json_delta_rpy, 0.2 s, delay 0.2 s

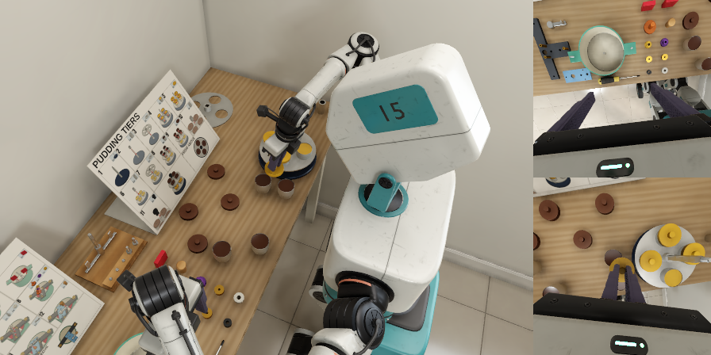R 386 -206 121, 20 -6 -98, -31 -95 -1, 14. L 346 379 261, 0 0 -100, 0 -100 0, 128. Base. Camera 110 541 1123, 22 -55 -80, -92 -38 1

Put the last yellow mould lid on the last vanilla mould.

{"right": {"position": {"x": -16.5, "y": -43.4, "z": 0.3}, "rotation": {"roll": 0.4, "pitch": 0.1, "yaw": -3.0}, "grip": 0.00}}
